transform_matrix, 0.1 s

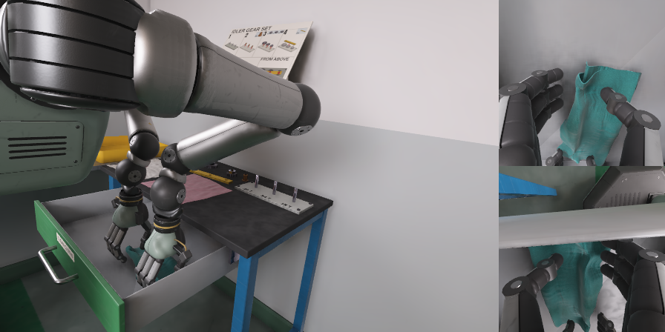R 281 -64 697, -1 0 -100, -100 0 1, 50, tips 0 -35 145, 23 33 146, 0 33 147, -23 33 147. L 286 114 696, 0 0 -100, 100 -1 0, 50, tips 0 35 145, 23 -33 147, 0 -33 147, -23 -33 147. Base. Camera -30 -536 1153, 76 60 -25, 64 -76 11
right matrix: 0.000 -1.000 -0.006 0.281 -1.000 0.000 0.002 -0.064 -0.002 0.006 -1.000 0.697; gripper: 0.050; thumb: 0.000 -0.035 0.145; index: 0.023 0.033 0.146; middle: 0.000 0.033 0.147; ring: -0.023 0.033 0.147
left matrix: 0.014 1.000 0.000 0.286 1.000 -0.014 0.000 0.114 0.000 0.000 -1.000 0.696; gripper: 0.050; thumb: 0.000 0.035 0.145; index: 0.023 -0.033 0.147; middle: 0.000 -0.033 0.147; ring: -0.023 -0.033 0.147
base: 0.000 0.000 0.000

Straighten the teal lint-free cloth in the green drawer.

right matrix: 0.000 -1.000 -0.006 0.282 -1.000 0.000 0.002 -0.064 -0.002 0.006 -1.000 0.699; gripper: 0.049; thumb: 0.000 -0.033 0.145; index: 0.023 0.032 0.146; middle: 0.000 0.031 0.147; ring: -0.023 0.031 0.147
left matrix: 0.014 1.000 0.000 0.286 1.000 -0.014 0.000 0.113 0.000 0.000 -1.000 0.697; gripper: 0.049; thumb: 0.000 0.033 0.145; index: 0.023 -0.031 0.147; middle: 0.000 -0.031 0.147; ring: -0.023 -0.031 0.147
